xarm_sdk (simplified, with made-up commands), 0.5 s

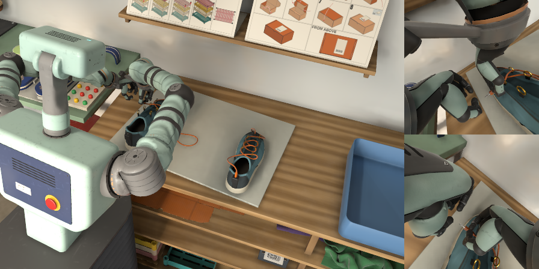R 593 79 77, -32 11 -94, 94 -6 -33, 0, tips 15 31 90, 16 45 92, 6 38 53. L 596 124 95, 8 -35 -93, -100 0 -9, 6, tips 14 -26 90, 15 -53 92, 5 -37 62. Base. Camera -445 -619 1123, 66 28 -70, 43 -90 5
right.set_servo_cartesian([593.4, 78.7, 76.7, -160.7, -4.9, 84.5])
right.set_gripper_position(0)
right.move_thumb(14.8, 30.8, 90.4)
right.move_index(15.6, 45.4, 91.8)
right.move_middle(5.6, 38.2, 52.9)
left.set_servo_cartesian([595.7, 124.2, 95.4, -174.7, -20.2, -91.6])
left.set_gripper_position(62)
left.move_thumb(14.4, -26.1, 90.5)
left.move_index(15.0, -52.6, 92.0)
left.move_middle(5.3, -36.6, 62.2)
base.move(0.0, 0.0, 0.0)

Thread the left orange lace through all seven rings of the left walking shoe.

right.set_servo_cartesian([585.9, 98.0, 83.3, -160.6, -6.5, 84.5])
right.move_thumb(15.9, 38.0, 87.3)
right.move_index(16.6, 38.4, 87.8)
right.move_middle(5.7, 38.2, 52.8)
left.set_servo_cartesian([587.1, 157.3, 104.0, -175.3, -20.3, -91.4])
left.set_gripper_position(61)
left.move_thumb(14.5, -26.2, 90.5)
left.move_index(14.9, -52.5, 91.9)
left.move_middle(5.3, -36.7, 62.3)
base.move(0.0, -0.1, 0.0)
